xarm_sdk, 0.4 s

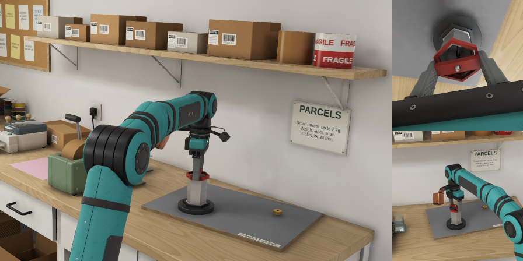R 796 273 993, 0 0 -100, -86 -50 0, 64. Camera -398 -683 1471, 76 62 -22, 64 -77 5
arm.set_servo_cartesian([795.6, 273.0, 993.2, 180.0, -0.1, -59.8])
arm.set_gripper_position(497)

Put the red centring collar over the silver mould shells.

arm.set_servo_cartesian([795.5, 273.0, 984.6, 180.0, -0.1, -59.8])
arm.set_gripper_position(421)
